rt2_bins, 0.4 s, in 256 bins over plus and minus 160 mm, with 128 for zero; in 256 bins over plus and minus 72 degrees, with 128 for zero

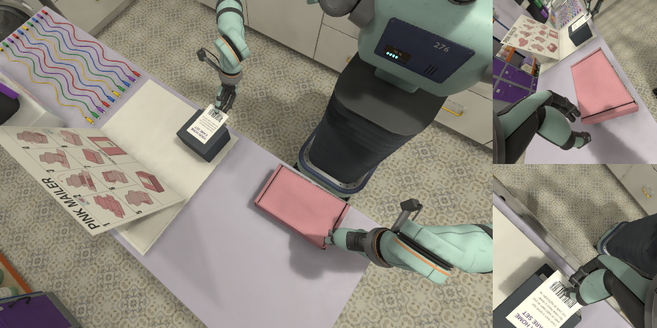R 465 -381 938, 82 -3 -56, -56 3 -83, 0, tips 13 34 104, 18 43 104, 3 43 105. L 577 105 997, -12 21 -97, -46 85 24, 29, tips 13 -18 105, 18 -60 105, 3 -61 105. Base. Camera 698 -23 1591, -21 -26 -94, -61 79 -9

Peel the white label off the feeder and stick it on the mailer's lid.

0 128 128 141 128 128 128 255 128 128 128 128 128 128 128 128 128 128 128 128 128 128 128 162 128 128 128 128 128 128 128 128 128 128 128 128
